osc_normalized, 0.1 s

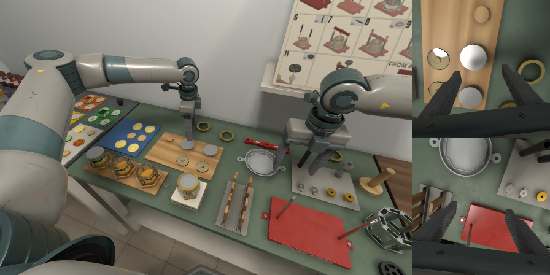R 502 -122 158, 0 0 -100, 15 -99 0, 93. L 609 271 94, -1 1 -100, 96 27 -1, 78. Base. Head 20 45. Camera 133 28 586, 66 24 -71, 34 -94 0

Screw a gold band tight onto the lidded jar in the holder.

[0.000, 0.000, 0.000, 0.000, 0.000, 0.000, -0.45, 0.086, -0.114, -0.028, 0.000, 0.000, 0.000, -0.22, 0.000, 0.000, 0.000, 0.000, 0.000]
